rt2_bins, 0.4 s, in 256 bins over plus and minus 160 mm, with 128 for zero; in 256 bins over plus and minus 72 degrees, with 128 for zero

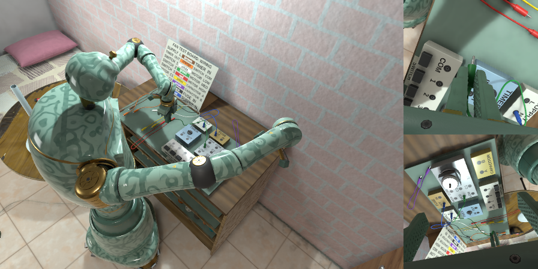R 594 -181 1178, -18 34 -92, -89 -46 1, 110. L 343 232 973, -1 0 -100, 67 74 0, 9. Base. Camera 207 -653 1948, 22 60 -77, 96 -26 7

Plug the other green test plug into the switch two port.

0 128 128 128 128 128 128 0 166 56 128 96 97 120 255 128 128 128
